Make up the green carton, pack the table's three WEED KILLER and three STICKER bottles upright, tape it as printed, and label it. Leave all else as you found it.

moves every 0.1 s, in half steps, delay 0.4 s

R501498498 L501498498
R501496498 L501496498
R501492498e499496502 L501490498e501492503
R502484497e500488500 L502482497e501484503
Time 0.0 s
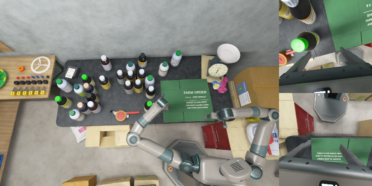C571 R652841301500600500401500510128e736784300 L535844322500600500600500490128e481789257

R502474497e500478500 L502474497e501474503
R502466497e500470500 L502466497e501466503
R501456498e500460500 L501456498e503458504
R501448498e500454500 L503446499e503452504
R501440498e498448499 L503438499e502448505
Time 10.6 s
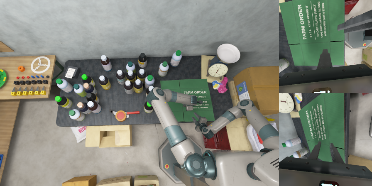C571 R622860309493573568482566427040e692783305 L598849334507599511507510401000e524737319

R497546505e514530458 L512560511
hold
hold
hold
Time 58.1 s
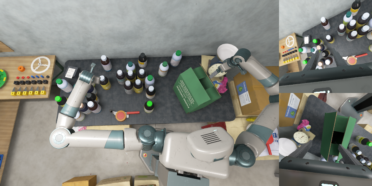C571 R641760373498600506408500461116e699710308 L409760360482592535594527479056e397699254

L596602430473560503500
L595600432476560502500
L594600431474560501500
L594600431477562501500
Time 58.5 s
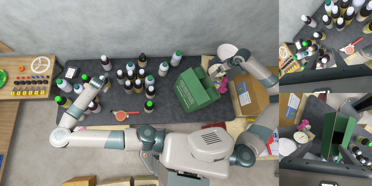C571 R640760373498600506408500461116e699710308 L423776350486595527581526447056e397699256

L595600432478562499500
L595600432479562497500
L594600431480562495500
L594600431480562495500
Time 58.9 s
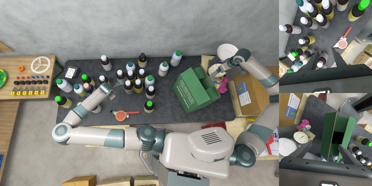C571 R641760373498600506408500461116e699710308 L437792340492598517559519422056e397702262

L589596435481558494500
L567570450485544494500
hold
hold
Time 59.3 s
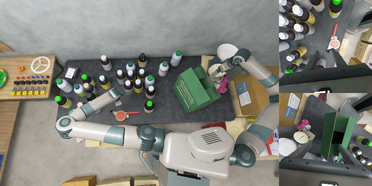C571 R640760373498600506408500461116e699710308 L451808330497600507530508405056e397708272

hold
hold
hold
hold
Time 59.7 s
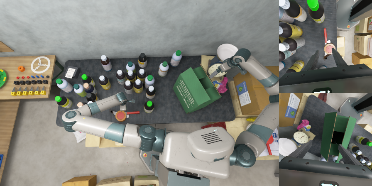C571 R641760373498600506408500461116e699710308 L461819323500600500508500400056e399714278

hold
hold
L501498498
hold
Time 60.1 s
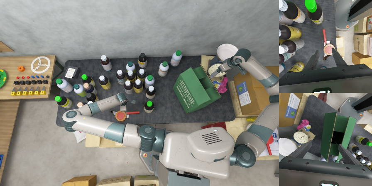C571 R641760373498600506408500461116e699710308 L461819323501600500507500400056e399714278

L500498500
hold
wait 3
L502544497
L505590496502502501500
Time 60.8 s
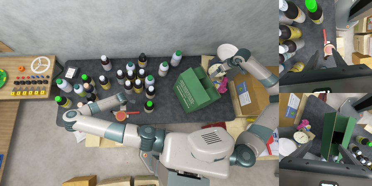C571 R641760373498600506408500461116e699710308 L461819323501600500507500400056e399714278

L505630496
L506646497
L506650497500502500500
L506652497499504502500e533590555
L506652497e537592553
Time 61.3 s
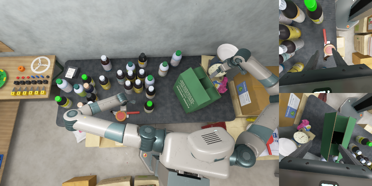C571 R641760373498600506408500461116e699710308 L461826323500600500507500400056e400719282

L505652496e541592550
L503652495502502501500
L502646497
L501620498
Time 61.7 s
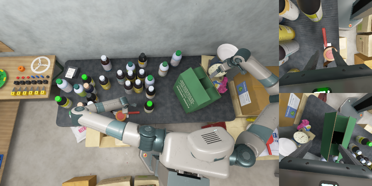C571 R640760373498600506408500461116e699710308 L462850323500600499506499400056e404733290

R502498497 L501588498
L499564497
L501548498
L502534497
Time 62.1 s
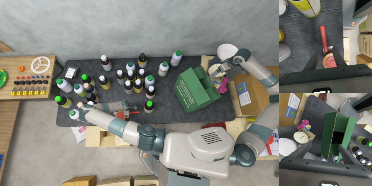C571 R641760373498600506408500461116e699710308 L462873323500600500505500400056e411746296

hold
hold
hold
hold
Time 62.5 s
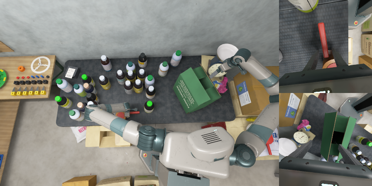C571 R641760373498600506408500461116e699710308 L462884323500600500505500400056e414753297

L501498498500500500460
L501498498500500500460
L501498498500500500460
L501498498500500500478
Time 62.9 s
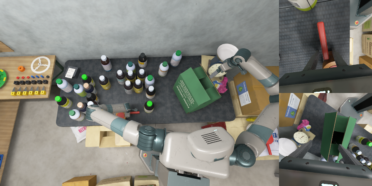C571 R641760373498600506408500461116e699710308 L462886323500600500505500400056e414753297

hold
hold
L501494498
L501490498
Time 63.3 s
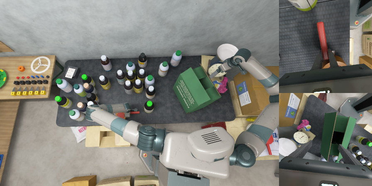C571 R641760373498600506408500461116e699710308 L462886323500600500505500400022e414753297

L501480498
L501466498
L501442498
L499414497
L501386498
L502372497
L502388497
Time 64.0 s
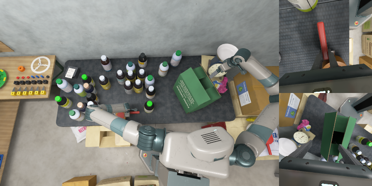C571 R640760373498600506408500461116e699710308 L463883323501600500505500400022e413751297

L502424497
hold
hold
hold
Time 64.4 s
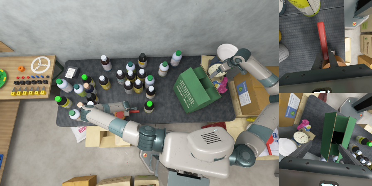C571 R641760373498600506408500461116e699710308 L462867323500600500505500400022e407740293

hold
hold
L499450497
L502406497500500504500
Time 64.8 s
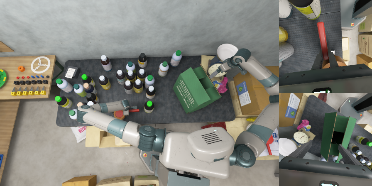C571 R641760373498600506408500461116e699710308 L463861323501600500505500400022e406737292

L501366498
L504352497
L504348497500500500500
L507348499
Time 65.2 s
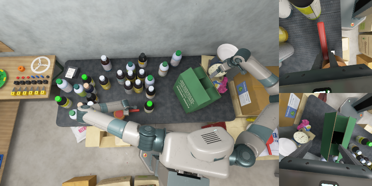C571 R640760373498600506408500461116e699710308 L462858323501600500505500400022e405734291

L525352509502498492500
L546360521506498485500
L571374537509498475500
L590386553513496468500
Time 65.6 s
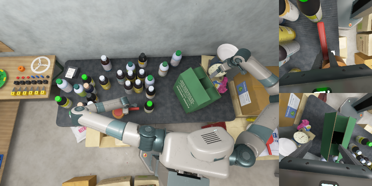C571 R641760373498600506408500461116e699710307 L463837323500600500505500400022e401722285

L604396565516496463500
L608398569515494460500
L611400569515496460500
L612398567515494460500
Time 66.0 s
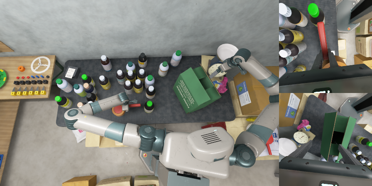C571 R641760373498600506408500461116e699710308 L469816327508600504506503400022e399715280

L612396562515496460500
L614394559515496460500
L615394557515496460500
L617394554515496460500e515512547
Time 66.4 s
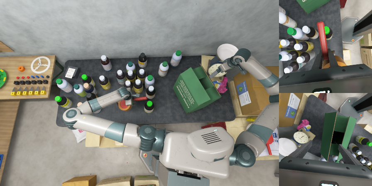C571 R641760373498600506408500461116e699710308 L486801338528595512511509401022e400715282

L616394551514496459500e517510551
L617392549513496461500
L618396548513496461500
L623400546513496461500
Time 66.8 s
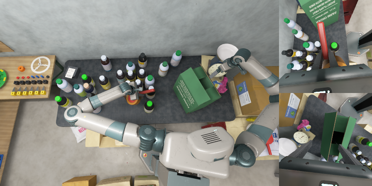C571 R641760373498600506408500461116e699710308 L503786348547586520516514402022e401717287

L631410541514496459500
L637418538514496459500
L640426532512496458500
L643428527512498458500
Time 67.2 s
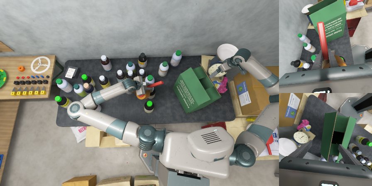C571 R641760373498600506408500461116e699710308 L521770356564572527521517404022e405719296

L646430522512498458500
L646430518512498458500
L645428510512498458500
L643426507512498458500
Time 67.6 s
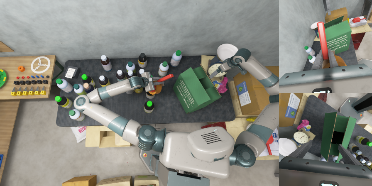C571 R641760373498600506408500461116e699710308 L541758362577555533527518406022e412726309

L642424508513498457500
L641424515511498456500
L639426523511498456500
L631430528510498457500
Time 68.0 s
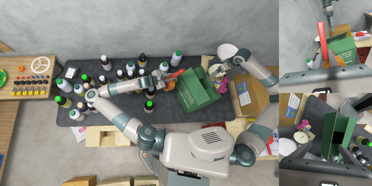C571 R641760373498600506408500461116e699710307 L563748366587535536532518407022e426740323

L596448521508498470500
hold
L521486503502498492500
hold
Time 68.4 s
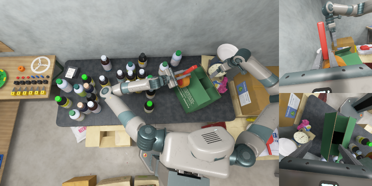C571 R641760373498600506408500461116e699710307 L585737369592512538536516408022e447758332

hold
hold
R465520517
R432542535
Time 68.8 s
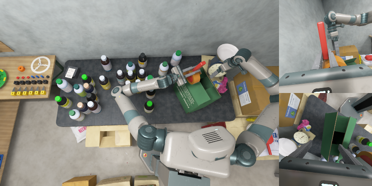C571 R641760373498600506408500461116e699710307 L595732371592502539538514409022e455765334

R400560552
R387566558 L497498498501500498500
R382570560
R387570558 L501500489503500499500
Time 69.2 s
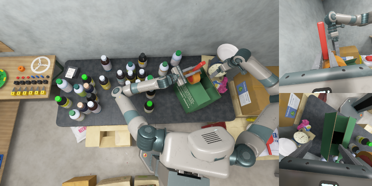C571 R639761374497600506408500461116e697711310 L595732371592501539538514409022e456765334

R405574548e414538555 L520516456513500505500
R428576535e432538540 L542536420526500510500
R457576519e459540520 L564554394538500514500
R480576507e477544508 L576564384543500517500
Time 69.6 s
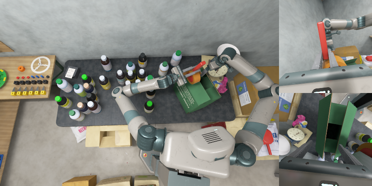C571 R623771383498600506408500461116e683716322 L594732371592501539539514409022e456766333

R493574501e487540502 L585570385545502518500
R498572499 L583570393543502517500
R499556497 L562552422532502513500e566564464
L535530453e545552465
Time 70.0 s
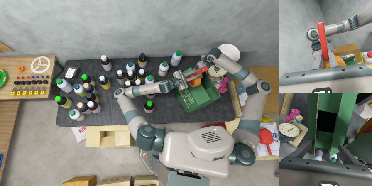C571 R611783389498600506408500461116e674722326 L600738361592500539538529412022e464776330

R499522497499500502460 L513512480e529540468
R499520497499500502460 L519518470513502505500e537552454
R499526497499500502460 L541536438525500509500e555564439
R499530497501500503479 L558552404536500513500e571572427
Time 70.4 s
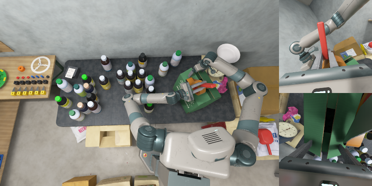C571 R611792389498600507408501461116e674726326 L612748346592500539534550420022e475788324

R500532496 L567558380541500516500e573570422
R500528496 L564556366543500517500e569562422
R500522496500498500500 L558552360543500517500e563556421
L552550357545500518500e558550420
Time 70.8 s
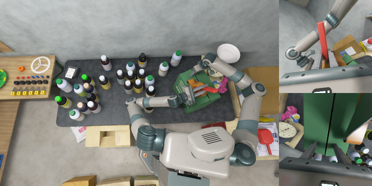C571 R611795390498600506408500461061e674728326 L616752341592500539532558425022e483797316

L551548356545502518500
L560548364545502518500
L575552375541502516500
L595550388533502514500
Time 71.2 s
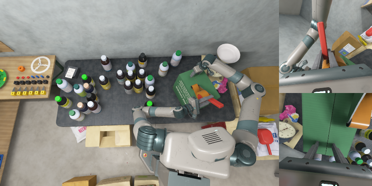C571 R611798390497600507408500461058e674729326 L626761321592500540526576440022e493806302

L612548402526502510500
L625542416520500509500e614510440
L633538430515500506500
L621536444503500502500
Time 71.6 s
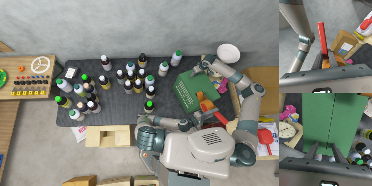C571 R611798390497600507408500461058e673729326 L636770301592499539518589459022e504813289

L599538459492502498500
L559540480477502492500
L519540504465502485500
L488538518455500482500
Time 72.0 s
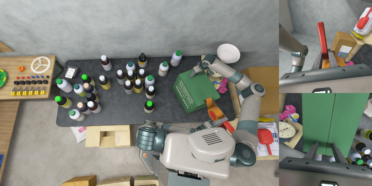C571 R611798390497600507408500461058e673729326 L655777288592499539515594469022e521814279

L471538527453500481500
L471528523463500484500
L481518514478498490500
hold
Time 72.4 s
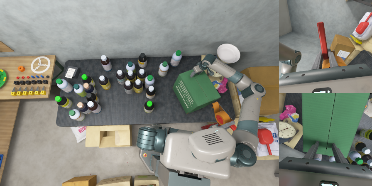C571 R611798390497600507408500461058e673729326 L665783285592499538519589458022e523815270

hold
L497498501
hold
hold
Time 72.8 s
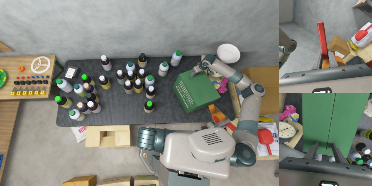C571 R611798390497600507408500461058e673729326 L661787288592499539525577442022e519817265

hold
L496496500
L493496501
Le496498516
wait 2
